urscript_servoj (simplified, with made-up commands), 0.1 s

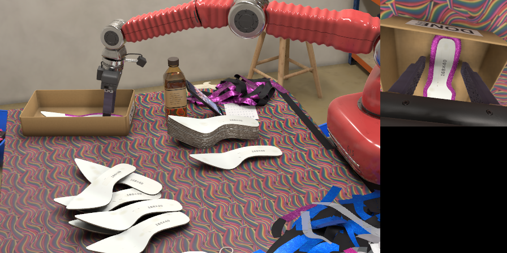R joints 27 75 32 3 63 -13, 777 -365 31, 18 -4 -98, 25 97 1, 74. Camera 856 1417 966, -16 -86 -49, -98 21 -3
servoj([0.4638, 1.3153, 0.5562, 0.0501, 1.0910, -0.2311])
rq_move(108)

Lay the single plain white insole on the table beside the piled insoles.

servoj([0.4559, 1.2227, 0.6270, 0.0401, 1.1234, -0.2187])
rq_move(84)
